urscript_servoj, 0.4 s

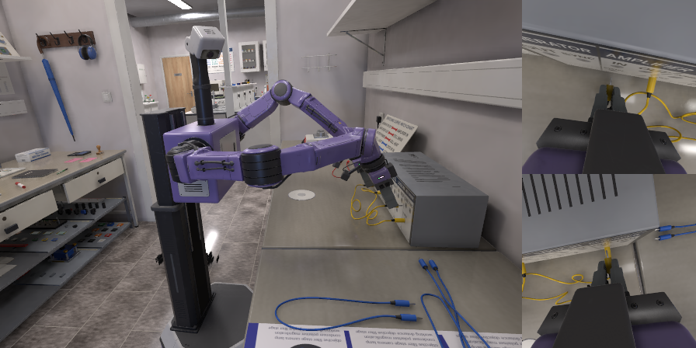R joints 98 33 84 79 -76 -85 71, 670 -156 113, 43 2 -90, 4 -100 0, 11. L joints 130 6 23 82 -36 -40 54, 658 150 63, 41 2 -91, 4 -100 0, 12. Torso joints 629. Base. Camera 451 -1011 486, -19 93 -31, 98 18 -6
servoj([1.7102, 0.5763, 1.4748, 1.3809, -1.3342, -1.4906, 1.2443]) # right
rq_move(225) # right
servoj([2.2645, 0.0987, 0.3934, 1.4258, -0.6333, -0.6938, 0.9453]) # left
rq_move(224) # left
set_torso([0.629])
set_base([0.000, 0.000, 0.0000])

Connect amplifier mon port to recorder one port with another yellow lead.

rq_move(254) # right
servoj([2.2334, 0.0975, 0.4045, 1.3720, -0.6187, -0.7183, 0.9276]) # left
rq_move(254) # left
set_base([0.000, 0.000, -0.0002])
